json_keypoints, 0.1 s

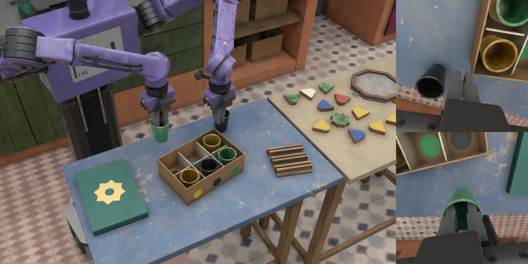R 428 51 150, 0 0 -100, 0 -100 0, 19. L 490 237 113, 1 0 -100, 0 -100 0, 5. Base. Camera 1286 -414 1010, -60 42 -68, 59 81 -1
{"right": {"points": [427.7, 51.2, 270.1, 427.7, 70.3, 150.1, 427.7, 31.5, 150.2]}, "left": {"points": [489.4, 236.8, 233.3, 490.2, 224.3, 113.4, 490.1, 248.9, 113.3]}, "base": [0.0, 0.0, 0.000]}

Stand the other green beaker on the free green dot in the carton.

{"right": {"points": [490.4, 83.3, 279.0, 490.7, 104.7, 159.0, 490.6, 61.8, 159.0]}, "left": {"points": [448.7, 280.6, 227.2, 448.3, 267.2, 107.1, 448.3, 294.5, 107.2]}, "base": [0.1, 0.0, 0.000]}
